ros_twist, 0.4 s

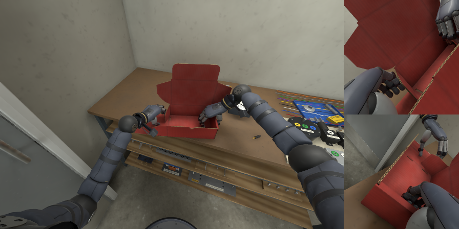R 602 -123 838, 1 -3 -100, -11 99 -3, 50, tips 15 14 124, 21 79 125, 4 80 125, -13 80 122, -27 82 109. L 596 136 857, 43 -19 -88, -80 36 -47, 48, tips 15 -16 124, 21 -78 125, 4 -79 125, -12 -79 122, -27 -81 109. Base. Head 8 45. Camera 128 12 1366, 70 10 -71, 14 -99 0

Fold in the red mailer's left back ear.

right_twist: {linear: {x: 0.000, y: 0.000, z: 0.000}, angular: {x: 0.00, y: 0.00, z: 0.00}}
right_gripper: {position: 0.053}
right_thumb: {thumb_x: 0.000, thumb_y: 0.000, thumb_z: 0.000}
right_index: {index_x: 0.000, index_y: 0.000, index_z: 0.000}
right_middle: {middle_x: 0.000, middle_y: 0.000, middle_z: 0.000}
right_ring: {ring_x: 0.000, ring_y: 0.000, ring_z: 0.000}
right_little: {little_x: 0.000, little_y: 0.000, little_z: 0.000}
left_twist: {linear: {x: 0.037, y: -0.144, z: 0.001}, angular: {x: 0.00, y: 0.00, z: 0.00}}
left_gripper: {position: 0.047}
left_thumb: {thumb_x: 0.000, thumb_y: 0.000, thumb_z: 0.000}
left_index: {index_x: 0.000, index_y: 0.000, index_z: 0.000}
left_middle: {middle_x: 0.000, middle_y: 0.000, middle_z: 0.000}
left_ring: {ring_x: 0.000, ring_y: 0.000, ring_z: 0.000}
left_little: {little_x: 0.000, little_y: 0.000, little_z: 0.000}
cmd_vel: {linear: {x: 0.000, y: 0.000}, angular: {z: 0.000}}
head: {pan: 0.00, tilt: 0.00}
